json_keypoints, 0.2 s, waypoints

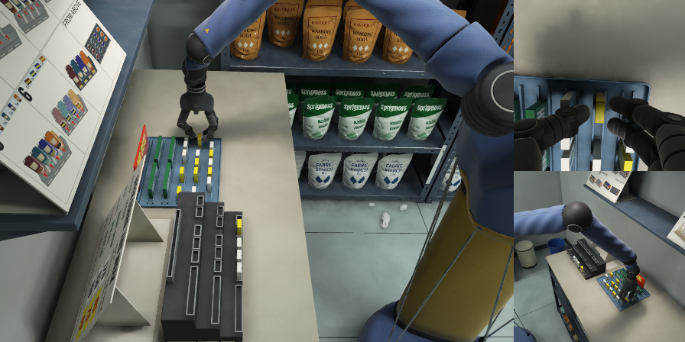R -116 -1031 61, 0 0 -100, -34 94 0, 22, tips 0 -23 177, 15 21 178, -15 22 178. Base. Camera 947 -506 1037, -69 -20 -70, -32 95 5
{"arm": {"points": [-115.9, -1031.7, 181.0, -109.2, -1051.3, 60.9, -123.6, -1011.6, 61.1], "thumb": [0.0, -23.3, 176.7], "index": [15.2, 21.3, 178.0], "middle": [-15.2, 21.6, 178.2]}, "base": [0.0, 0.0, 0.000]}

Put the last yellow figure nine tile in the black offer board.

{"arm": {"points": [-116.3, -1032.0, 175.9, -109.7, -1052.0, 55.9, -124.2, -1012.4, 55.9], "thumb": [0.0, -23.5, 176.6], "index": [15.2, 21.4, 177.9], "middle": [-15.2, 21.7, 178.2]}}
